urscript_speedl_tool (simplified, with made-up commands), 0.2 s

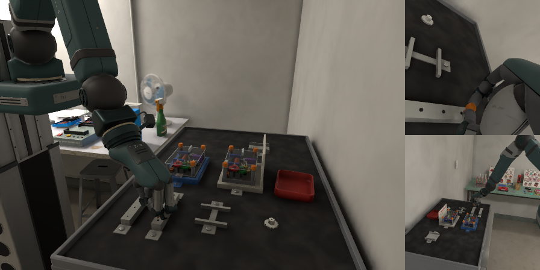R -79 288 380, 4 100 -5, 69 -6 -72, 1, tips 18 34 106, 19 56 107, 7 45 63. Base. Camera 315, 0 33 94, 100 -1 0

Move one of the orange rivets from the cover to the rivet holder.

speedl(in_tool([0.000, -0.001, 0.025, 0.00, 0.01, -0.01]), a=5)
rq_move(255)
set_thumb([0.000, 0.000, 0.000])
set_index([0.000, 0.000, 0.000])
set_middle([0.000, 0.000, 0.000])
set_base([0.000, 0.000, 0.00])
